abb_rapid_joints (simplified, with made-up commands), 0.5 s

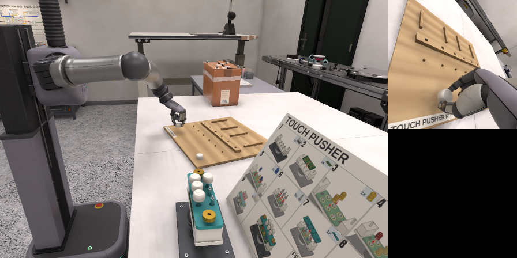R joints 100 22 63 104 -122 -81 120, 506 -22 793, 0 0 -100, 87 -50 0, 12, tips 12 22 105, 12 56 105, 6 37 57, -8 34 51. Torso joints 683. Base. Camera 362 -1067 1220, 19 90 -39, 98 -20 2
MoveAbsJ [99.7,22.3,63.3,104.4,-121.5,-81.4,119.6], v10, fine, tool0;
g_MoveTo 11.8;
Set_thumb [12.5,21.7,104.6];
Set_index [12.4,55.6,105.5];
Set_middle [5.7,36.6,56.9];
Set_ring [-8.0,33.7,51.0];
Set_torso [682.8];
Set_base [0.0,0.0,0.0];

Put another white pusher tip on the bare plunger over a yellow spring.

MoveAbsJ [109.7,42.9,61.8,115.3,-119.5,-81.0,110.2], v300, fine, tool0;
g_MoveTo 0.0;
Set_thumb [12.6,32.7,102.6];
Set_index [13.7,46.6,103.1];
Set_middle [5.7,36.6,53.9];
Set_ring [-8.0,33.7,48.3];
Set_base [0.1,0.2,0.0];
